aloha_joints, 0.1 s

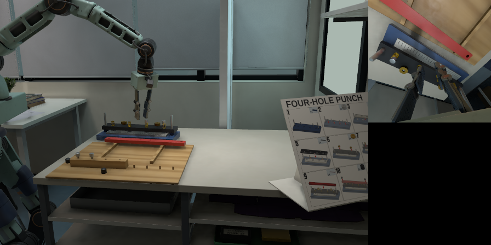R joints -1 50 -1 74 15 64 51, 598 70 128, -14 23 -96, -85 -53 0, 28. Torso joints 392. Base. Camera 684 -1317 439, 6 97 -25, 100 -7 -2
[-0.018, 0.880, -0.011, 1.296, 0.265, 1.120, 0.891, 0.20, 0.392, 0.000, 0.000, 0.000]

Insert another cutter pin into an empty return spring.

[0.063, 0.813, -0.020, 1.416, 0.259, 1.092, 0.796, 0.20, 0.392, 0.000, 0.000, 0.000]
